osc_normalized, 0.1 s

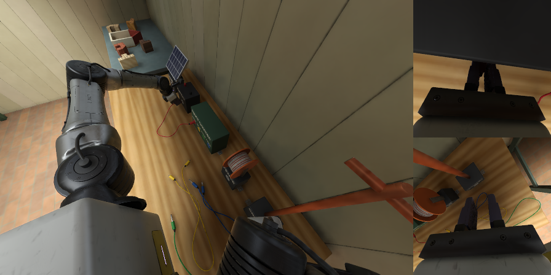R 296 -30 337, 43 -21 -88, -44 -90 0, 23. L 330 745 60, 39 0 -92, -1 -100 0, 13. Base. Head 63 57. Camera 192 62 680, 25 48 -84, 89 -45 0

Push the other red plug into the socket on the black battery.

[0.000, 0.000, 0.000, 0.000, 0.000, 0.000, 0.51, 0.028, -0.001, 0.006, 0.006, -0.018, -0.001, 1.00, 0.000, 0.000, 0.000, 0.000, 0.000]
